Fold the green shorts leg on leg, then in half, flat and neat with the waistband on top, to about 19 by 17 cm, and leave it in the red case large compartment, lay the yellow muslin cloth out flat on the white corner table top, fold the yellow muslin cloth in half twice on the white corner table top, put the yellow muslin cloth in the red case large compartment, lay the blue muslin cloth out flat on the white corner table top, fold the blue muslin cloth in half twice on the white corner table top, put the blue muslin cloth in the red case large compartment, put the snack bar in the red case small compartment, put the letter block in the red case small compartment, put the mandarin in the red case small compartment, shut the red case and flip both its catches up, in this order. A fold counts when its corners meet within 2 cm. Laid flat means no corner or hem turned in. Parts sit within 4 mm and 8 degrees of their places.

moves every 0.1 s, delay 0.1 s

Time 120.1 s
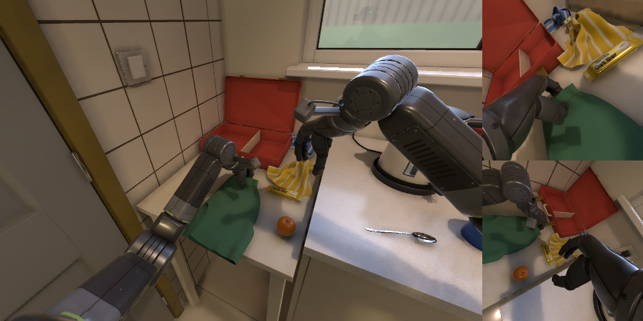C535 R538569346500600500475500597046t515517624i524577625m506578625r490540566l479539560e594562277 L498619383499600497451497413003t516458622i523440625m506440624r490457556l478458551e445607309 E521529

Li499509497
L499499498
L498494496501500501500
L498489496502500500500
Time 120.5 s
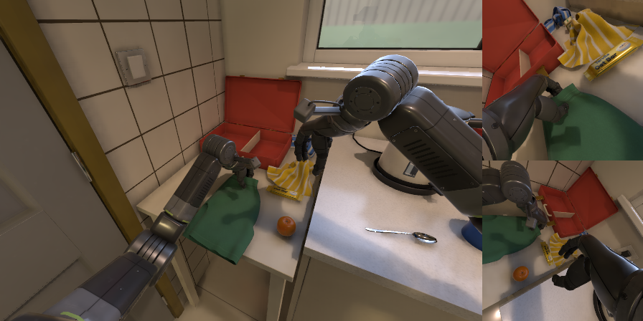C535 R538569346500600500475500597046t515517624i524577625m506578625r490540566l479539560e594562277 L498618382499600497451497413003t516459622i523440625m506441625r490457556l478458551e445607309 E521529

L499485497503500499500
L500483497504500499500i499509497
L500482497504500499500
L500483497504500498500
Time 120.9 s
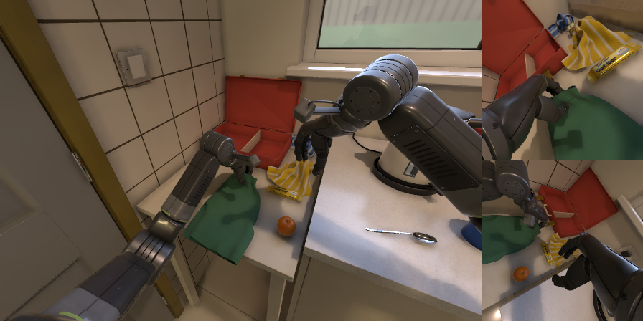C535 R538569345500600500475500597046t515517624i524577625m506578625r490540566l479539560e594562277 L498612381500600501451501413003t516459622i523441625m506441624r490457556l478458551e444606309 E521529

L499483497504499497500t501488495m499508496
L499483497505499497500
L499483497505499498500
L500484496504500498500m500508497
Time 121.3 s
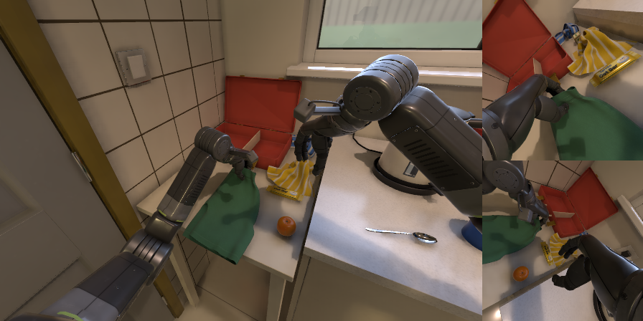C535 R538569345500600500475500597046t515517624i524577625m506578625r490540566l479539560e594562277 L498606381504600508452509413003t516459622i523441625m506441624r490457556l478458551e443606309 E521529

L500486496503500498500
L500490497502500498500
L500493498502500499500
Li499509497
